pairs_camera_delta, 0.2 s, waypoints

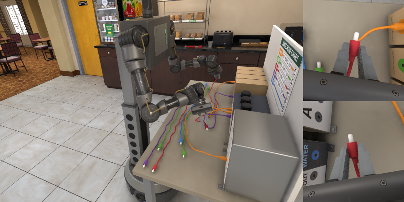R 305 138 997, 24 97 -9, -94 25 22, 17. L 597 -211 1605, 49 59 65, 74 12 -67, 17. Base. Camera 715, -7 -88 -47

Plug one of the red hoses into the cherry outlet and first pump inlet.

R: position x=+22 y=-42 z=+15 rotation rx=-3.6 ry=-2.9 rz=-8.3 grip=-17 | L: position x=+1 y=-16 z=-29 rotation rx=+0.4 ry=+8.4 rz=-0.8 grip=-16 | base forward=+0 left=+0 turn_left=+0.0
